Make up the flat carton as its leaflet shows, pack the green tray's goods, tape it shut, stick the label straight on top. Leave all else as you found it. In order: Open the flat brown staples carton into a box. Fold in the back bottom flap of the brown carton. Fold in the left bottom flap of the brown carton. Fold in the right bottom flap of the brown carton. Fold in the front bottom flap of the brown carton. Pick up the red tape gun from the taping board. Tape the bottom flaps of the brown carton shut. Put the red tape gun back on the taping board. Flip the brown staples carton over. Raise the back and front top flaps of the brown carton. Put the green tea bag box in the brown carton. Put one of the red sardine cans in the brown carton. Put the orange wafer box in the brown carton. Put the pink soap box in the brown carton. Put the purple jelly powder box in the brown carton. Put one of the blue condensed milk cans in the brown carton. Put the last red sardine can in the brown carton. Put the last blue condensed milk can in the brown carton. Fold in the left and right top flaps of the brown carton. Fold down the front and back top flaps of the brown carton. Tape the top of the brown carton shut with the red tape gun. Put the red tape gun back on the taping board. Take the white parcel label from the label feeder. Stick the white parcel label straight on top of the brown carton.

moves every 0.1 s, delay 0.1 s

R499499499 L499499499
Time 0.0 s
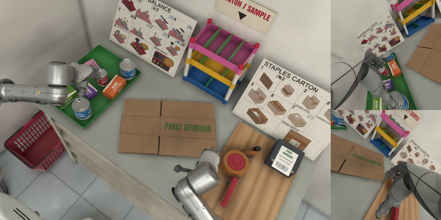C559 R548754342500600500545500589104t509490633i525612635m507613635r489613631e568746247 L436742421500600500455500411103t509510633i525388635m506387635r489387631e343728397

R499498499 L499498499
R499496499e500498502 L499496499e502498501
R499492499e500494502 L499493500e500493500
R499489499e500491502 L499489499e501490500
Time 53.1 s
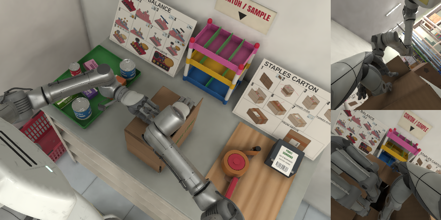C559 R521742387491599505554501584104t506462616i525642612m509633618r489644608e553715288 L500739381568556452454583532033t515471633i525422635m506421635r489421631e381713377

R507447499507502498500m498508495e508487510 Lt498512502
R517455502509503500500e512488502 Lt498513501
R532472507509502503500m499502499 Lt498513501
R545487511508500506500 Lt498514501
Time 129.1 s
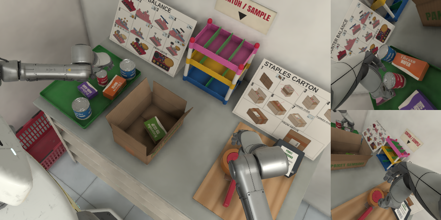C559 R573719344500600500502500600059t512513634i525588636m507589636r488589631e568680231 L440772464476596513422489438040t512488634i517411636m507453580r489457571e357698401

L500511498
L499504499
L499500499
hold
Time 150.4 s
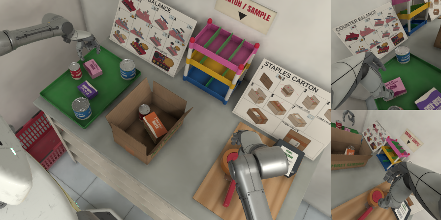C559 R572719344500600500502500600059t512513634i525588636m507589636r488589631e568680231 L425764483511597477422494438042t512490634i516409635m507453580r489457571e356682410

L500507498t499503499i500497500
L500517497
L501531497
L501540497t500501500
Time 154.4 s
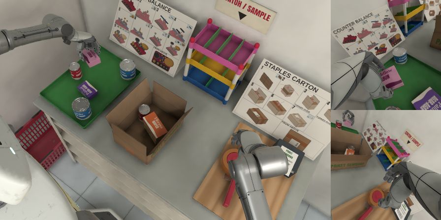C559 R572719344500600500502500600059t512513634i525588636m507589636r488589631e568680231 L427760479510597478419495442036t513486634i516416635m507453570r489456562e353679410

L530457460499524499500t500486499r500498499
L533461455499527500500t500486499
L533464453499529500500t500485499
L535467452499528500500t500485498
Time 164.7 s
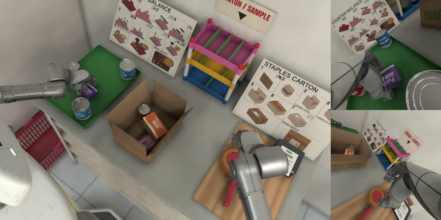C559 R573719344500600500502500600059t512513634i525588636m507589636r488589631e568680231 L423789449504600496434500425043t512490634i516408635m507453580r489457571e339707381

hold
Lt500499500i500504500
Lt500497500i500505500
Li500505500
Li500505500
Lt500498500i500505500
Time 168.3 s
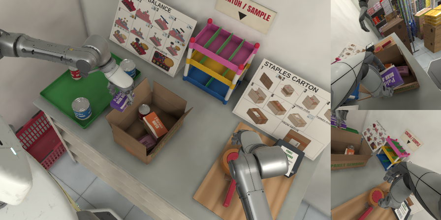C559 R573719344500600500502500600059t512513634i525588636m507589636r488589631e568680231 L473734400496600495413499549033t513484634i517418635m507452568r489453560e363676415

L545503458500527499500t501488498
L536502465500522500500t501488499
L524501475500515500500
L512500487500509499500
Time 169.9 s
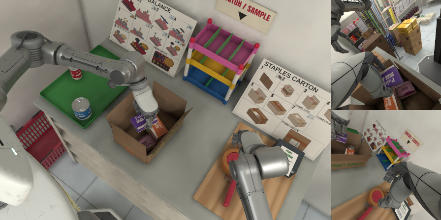C559 R573719344500600500502500600059t512513634i525588636m507589636r488589631e568680231 L492737382495600497440500580033t513484634i517418635m507452568r489453560e395683417

L497534495
L497546494500500500500
L497553494
L497553495
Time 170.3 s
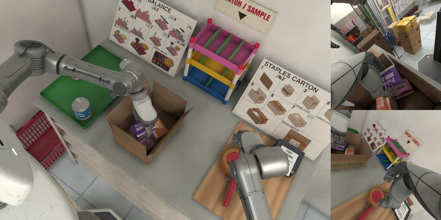C559 R573719344500600500502500600059t512513634i525588636m507589636r488589631e568680231 L491753380495600497440500580033t513484634i517418635m507452568r489453560e395690413

L498549496
L498544497
L499535499
L498526500
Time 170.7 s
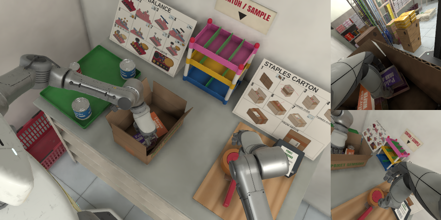C559 R573719344500600500502500600059t512513634i525588636m507589636r488589631e568680231 L491776379495600496440500580033t513484634i517418635m507452568r489453560e397702406

L499515500
L498507500
hold
L499499499
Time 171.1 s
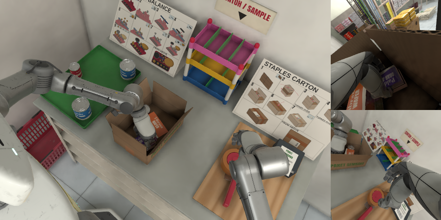C559 R573719344500600500502500600059t512513634i525588636m507589636r488589631e568680231 L491780379495600497440500580033t513484634i517418635m507452568r489453560e397704404

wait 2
L499500500t501491499i501509499
Lt500497500i500503500
Lt500501500i500499500
L499498500
L499492500t500501500i500499500
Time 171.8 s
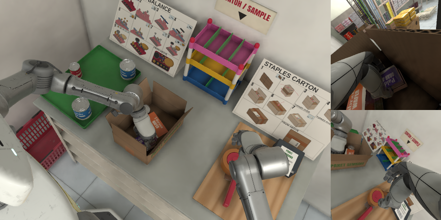C559 R573719344500600500502500600059t512513634i525588636m507589636r488589631e568680231 L491780379495600497440500580035t513486634i517416636m507452568r489453560e397704404

L499483500
L499466499t500503500i500497500
L498450499
L498439499t500501500i500496500m500501505r500502504
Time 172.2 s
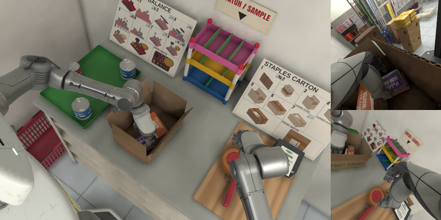C559 R573719344500600500502500600059t512513634i525588636m507589636r488589631e568680231 L491770379495600497440500580038t512488634i516414636m507452568r489453560e396701406

L498434501t500499500i500498500m500501506r500501506
L497437506500498501500m500500506r500501506e497467519
L495444514500494501500m500500506r500501505
L492460529501487500500m500500506r500502504
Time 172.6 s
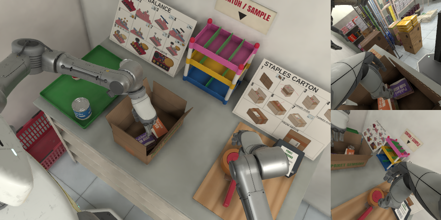C559 R573719344500600500502500600059t512513634i525588636m507589636r488589631e568680231 L490741382495600498437499577039t512487634i516411636m507452575r489455568e392685416

L487476544503481500500r500501504
L483489557504476500500r500501502
L482496564505473500500m500500501
L482499566506472500500
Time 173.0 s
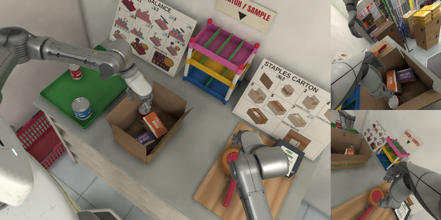C559 R573719344500600500502500600059t512513634i525588636m507589636r488589631e568680231 L486735401496600501418496556039t512487634i516411636m507452579r489457571e383680418

L482500566507472499500
L482502565507472499500
L483505564506472500500
L484511563506473500500
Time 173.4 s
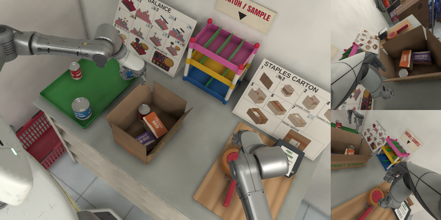C559 R573719344500600500502500600059t512513634i525588636m507589636r488589631e568680231 L480735430494600507402493518039t512487634i516411636m507453580r489457571e373678417

L484517561507474500500
L484526559507475500500
L485531557506476499500
L486536555506476500500
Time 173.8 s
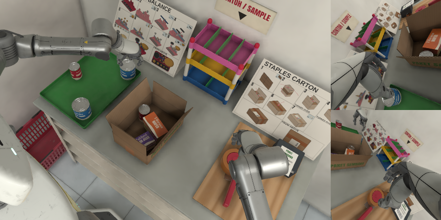C559 R573719344500600500502500600059t512513634i525588636m507589636r488589631e568680231 L473745460491599512403494475039t512487634i516411636m507453580r489457571e373684414

L487536551506477500500
L489529538506483500500
L492520525504489500500
L496510512503494500500
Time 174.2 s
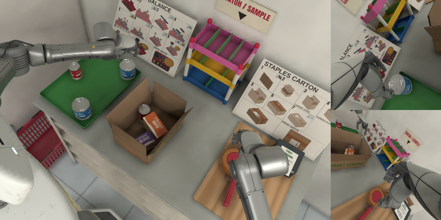C559 R573719344500600500502500600059t512513634i525588636m507589636r488589631e568680231 L470756476487598515412496452039t512487634i516411636m507453580r489457571e379691412

hold
hold
hold
hold
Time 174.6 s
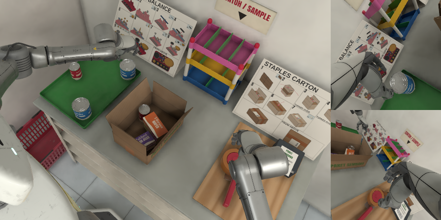C559 R573719344500600500502500600059t512513634i525588636m507589636r488589631e568680231 L469758478487598516414497449039t512487634i516411636m507453580r489457571e381693411

L500507499t500503500i500497500
L500515499t499506500i500493500
L500525498t499509500i500491500
L500532497t499510500i500490500
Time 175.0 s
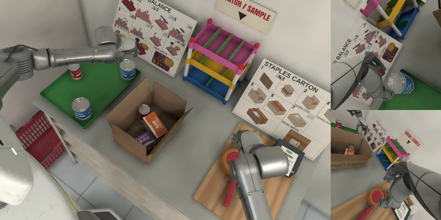C559 R573719344500600500502500600059t512513634i525588636m507589636r488589631e568680231 L470764478487598516414497449048t511493634i516405636m507453580r489457571e383696409

L499531497
L499526498
L499518499
L499510499
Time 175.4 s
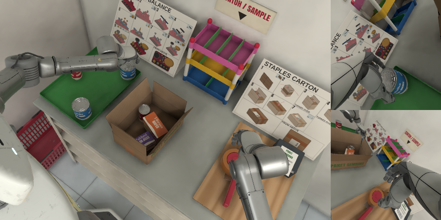C559 R573719344500600500502500600059t512513634i525588636m507589636r488589631e568680231 L470775478487598516414497449058t510499634i516398636m507453580r489457571e386700407

L499503499
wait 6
Lt501498500i500502500
Lt501496500i500504500
Li500504500
Lt501496500i500504500
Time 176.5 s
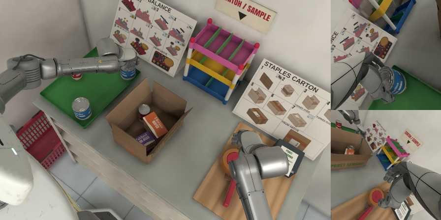C559 R573719344500600500502500600059t512513634i525588636m507589636r488589631e568680231 L470777478487598516414497449053t511497634i516401636m507453580r489457571e387701406

Lt501496500i500504500
Lt501496500i500504500
Lt500501500i500504500
Lt500496500i500504500
Lt501484500i501515500m500500498r500499498
Lt502472498i502525498m500500496r500500497
L499495498t502469497i502528497r500500497
L500489498t502468496i502529496m500500497r500500497
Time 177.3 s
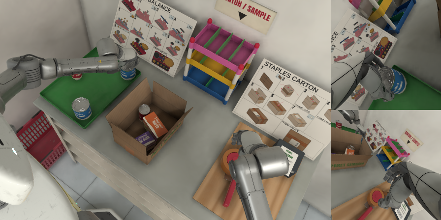C559 R573719344500600500502500600059t512513634i525588636m507589636r488589631e568680231 L470777478487598516414497449047t511493634i517407636m507452578r489456569e387701406

L500473499t502469496m500500497r500500497e494487509
L500452500t502469496m500500497r500500497
L500436496500499500500t502470496m500500497r500499497
L501430491500497500500t502470496m500500497r500499497
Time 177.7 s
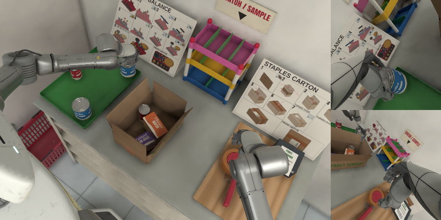C559 R573719344500600500502500600059t512513634i525588636m507589636r488589631e568680231 L470768478487598516414497449046t512492634i517407636m507452574r489456565e383697409

L503432482500493500500t502470496m500500497r500499497
L507437471500489500500t502470496m500500497
L509444460499485500500t502470496m500499497r500499498
L511449452499482500500t502470496e508496504
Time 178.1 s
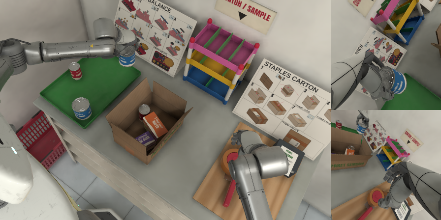C559 R572719344500600500502500600059t512513634i525588636m507589636r488589631e568680231 L471741471486598515419497441046t512492634i517407636m507452570r489455562e376689412

L512457447500481501500t502470496r500498499e516501503
L513466442500481501500t502470496e525507501
L513477438499481501500t502470496e532513497
L514487436499481501500t502470496e538519493
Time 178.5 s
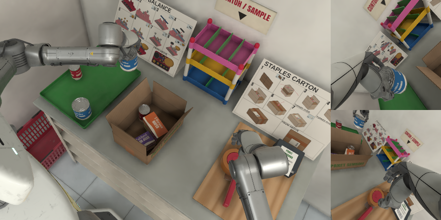C559 R573719344500600500502500600059t512513634i525588636m507589636r488589631e568680231 L475724449483598511438498422046t512492634i517407636m507451568r489453560e380690413

L514496438500483501500t502470496e540522489
L513501442500485501500t502470496e539521487
L513502445499486500500t502470496e533491505
L514503442499486500500t502470496e534443531
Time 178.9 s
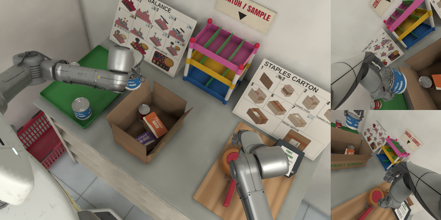C559 R573719344500600500502500600059t512513634i525588636m507589636r488589631e568680231 L480722423481598506459498409046t512492634i517407636m507451568r489453560e395699408

L512503441499485501500t502470496e545416538
L506502453499486502500t502470496e545430524
L503501468499490501500t502470496e535457509
L501499482t502470496e519478503
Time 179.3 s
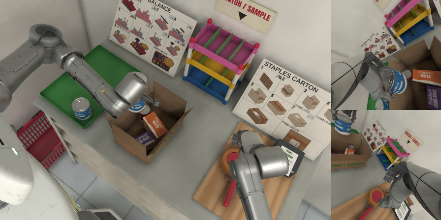C559 R573720344500600500502500600059t512513634i525588636m507589636r488589631e568680231 L484725400480598503478498402046t512492634i517407636m507451568r489453560e411674418

L499497493t502470496e508491501
Lt502470496e503497500
Lt503470496
L499498500t503470496
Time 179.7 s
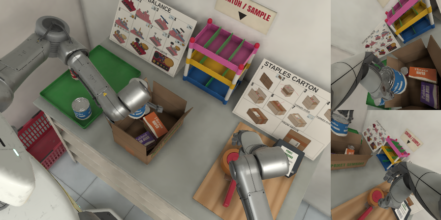C559 R573719344500600500502500600059t512513634i525588636m507589636r488589631e568680231 L484725395480598501482497402046t512492634i517407636m507451568r489453560e416669419

L499506499t503470496e502497500
L498517499t503470496e503494501
L496535499t503470496e507490501
L493551500t503470496e509492500
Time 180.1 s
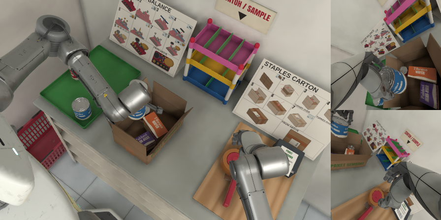C559 R573720344500600500502500600059t512513634i525588636m507589636r488589631e568680231 L484731395479598501482497402046t512492634i517407636m507451568r489453560e418667419

L493557500t503470496e508509495
L494557500t503470496e504525491
L496554500t503470496e501530490
L497550499t503470496e503530488
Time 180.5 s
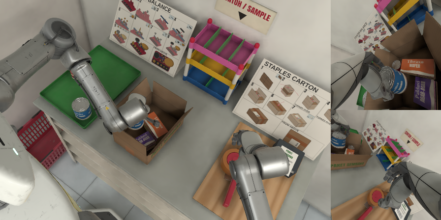C559 R573719344500600500502500600059t512513634i525588636m507589636r488589631e568680231 L482756396479598501482497402046t512492634i517407636m507451568r489453560e420675416

L498542499t503470496e503525489
L498533499t503470496e503520490
L499522499t503470496e503514493
L499511500t503470496i501529496e502508496
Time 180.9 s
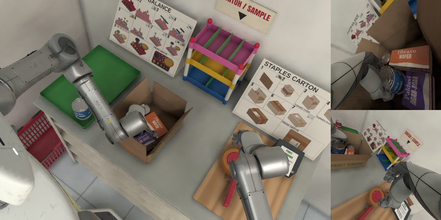C559 R573719344500600500502500600059t512513634i525588636m507589636r488589631e568680231 L482774396479598501482497402046t512492634i517407636m507451568r489453560e420684411

L499502500t503470496e501503498
Lt503470496e501500499
Lt503470496
Lt503470496
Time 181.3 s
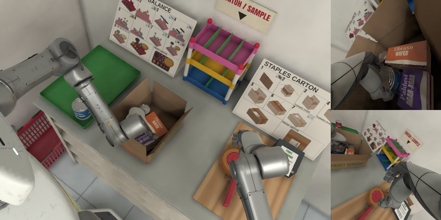C559 R573719344500600500502500600059t512513634i525588636m507589636r488589631e568680231 L482776396479598501482497402046t512492634i517407636m507451568r489453560e420685411

L499499499t503474497i501525497
Lt501489500i500511500
L498499500t500501500i501500500
L498499500i501500500
L498498500i500499500
L499493499t500501500
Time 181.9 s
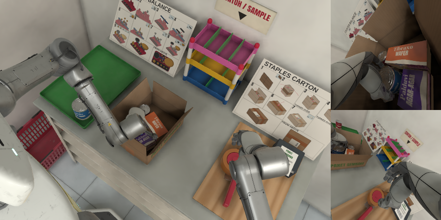C559 R573719344500600500502500600059t512513634i525588636m507589636r488589631e568680231 L482776396480598501482497402049t511494634i517405636m507451568r489453560e420685411

L499486499t500502500i500499500
L499470500t500503500i500498500e500483508
L498453500t500502500i500498500e499472513
L498440500i500498500m500501502r500501502e498466514
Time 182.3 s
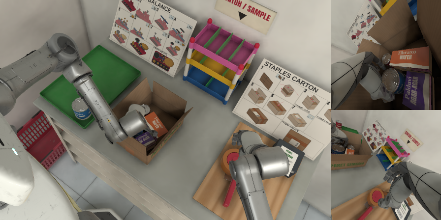C559 R573719344500600500502500600059t512513634i525588636m507589636r488589631e568680231 L482767396480598501482497402052t511496634i517403636m507451568r489453560e420681413

L498434500m500501506r500502505e496463514
L492439506499501501500m500502508r500501506e489462514
L484450514499502502500t500501500i499499500m500501508r500501506e480463514
L472466526498504502500m500500506r500501505e463466514
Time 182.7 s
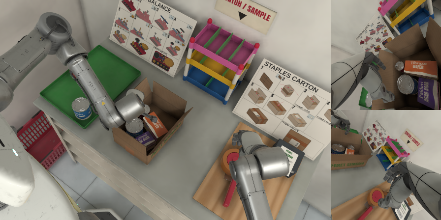C559 R573719343500600500502500600059t512513634i525588636m507589636r488589631e568680231 L481742397480598501481497402052t511496634i517402636m507453575r489455566e417666419

L460482537498507502500r500502504e447471512
L452493544498508503500r500501503e438474508
L449497547497508503500m500500501e436477502
L449500547497509502500e436476497
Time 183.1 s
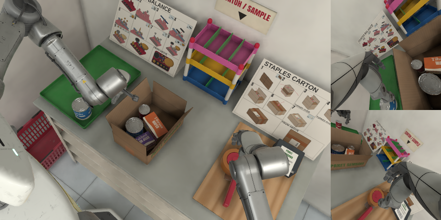C559 R573719344500600500502500600059t512513634i525588636m507589636r488589631e568680231 L462735417476597500470492405054t511497634i516401636m507453580r489456571e389651425

L450503547498509502500
L451506546498508502500
L451511546498508502500
L452517545498508502500e462491489
